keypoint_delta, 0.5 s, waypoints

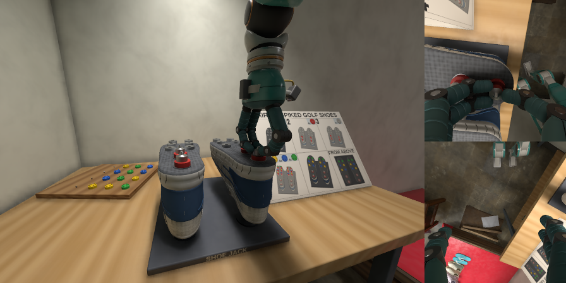R 325 -91 12, 0 100 0, -69 0 72, 126, tips 0 -75 146, 12 74 147, -12 74 147. L 88 77 265, -1 100 0, 28 0 -96, 10, tips 0 17 129, 12 -11 131, -12 -10 131. Base. Head 46 11. Camera 256, 0 19 98, 100 0 0

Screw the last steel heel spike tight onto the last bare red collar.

R500500500 L501496500509500498492500501t500503500i500497500m500497500 B500500500
